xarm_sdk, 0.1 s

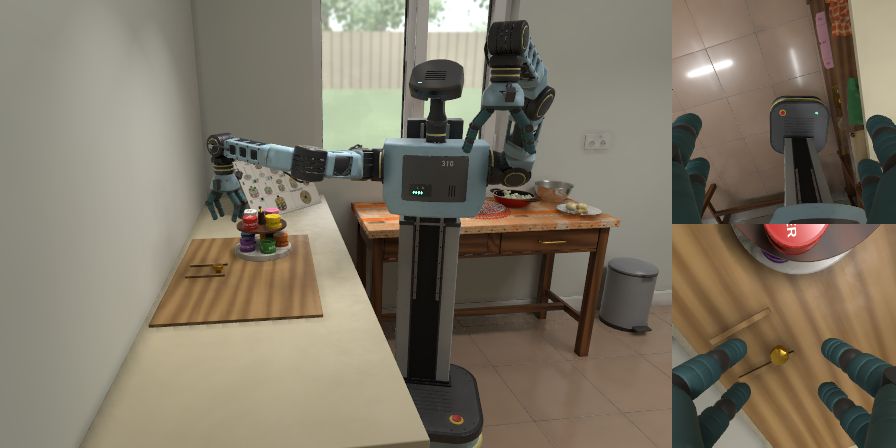R 222 -633 186, -1 0 -100, 21 98 0, 51, tips 19 -34 131, 19 34 131, -19 34 131, -19 -34 131. L 499 114 454, 0 0 -100, 0 -100 0, 112, tips 19 66 131, 19 -66 131, -19 -66 131, -19 66 131. Base. Camera 1590 -65 605, -94 -16 -30, -16 99 0
right.set_servo_cartesian([222.2, -633.2, 186.1, 179.8, -0.6, 167.9])
right.set_gripper_position(391)
right.move_thumb(18.7, -33.5, 131.0)
right.move_index(18.6, 34.0, 130.6)
right.move_middle(-18.6, 34.1, 130.6)
right.move_ring(-18.6, -34.0, 130.9)
left.set_servo_cartesian([498.8, 114.4, 453.7, -179.9, 0.1, 0.0])
left.set_gripper_position(850)
left.move_thumb(18.6, 66.1, 131.0)
left.move_index(18.6, -66.1, 131.0)
left.move_middle(-18.6, -66.1, 131.0)
left.move_ring(-18.6, 66.1, 131.0)
base.move(0.0, 0.0, 0.0)

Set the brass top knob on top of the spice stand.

right.set_servo_cartesian([285.7, -651.3, 134.0, 179.9, 0.0, 176.9])
right.move_thumb(18.2, -34.4, 130.4)
right.move_middle(-18.6, 34.7, 130.6)
right.move_ring(-18.6, -34.4, 130.9)
left.set_servo_cartesian([498.5, 114.3, 453.8, -179.9, 0.1, 0.0])
base.move(-0.2, 0.0, 0.0)
